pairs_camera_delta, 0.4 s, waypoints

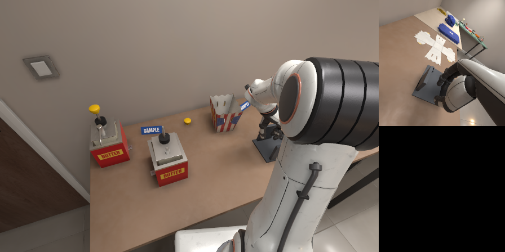R 361 41 841, -2 69 73, 99 -10 12, 31, tips 21 40 176, 34 93 178, 9 92 178, -14 57 94, -30 56 85. Base. Head -4 47. Camera 1565, 0 -68 -73

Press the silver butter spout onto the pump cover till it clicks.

position x=+141 y=+33 z=+39 rotation rx=+0.4 ry=+1.2 rz=-0.1 grip=+1 thumb thumb_x=+0 thumb_y=+0 thumb_z=+1 index index_x=+0 index_y=+0 index_z=+0 middle middle_x=+0 middle_y=+0 middle_z=+0 ring ring_x=+0 ring_y=+0 ring_z=+0 little little_x=+0 little_y=+0 little_z=+0 | base forward=+0 left=+0 turn_left=+0.0
